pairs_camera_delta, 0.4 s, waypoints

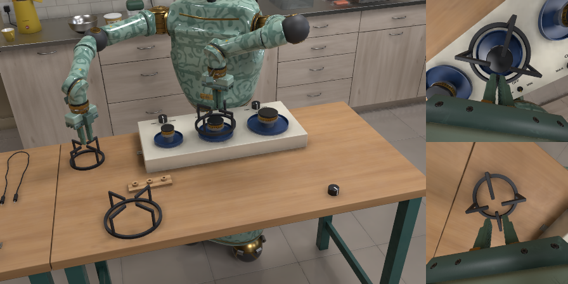R -462 -10 1633, 4 85 53, 55 -46 70, 22. L 21 -142 1677, 4 84 53, -85 -25 46, 7. Base. Camera 947, -4 -85 -53

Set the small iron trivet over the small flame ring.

R: position x=+0 y=-1 z=+0 | L: position x=+1 y=+3 z=+3 rotation rx=-0.1 ry=-0.1 rz=+0.1 grip=-7 | base forward=+0 left=+0 turn_left=+0.0
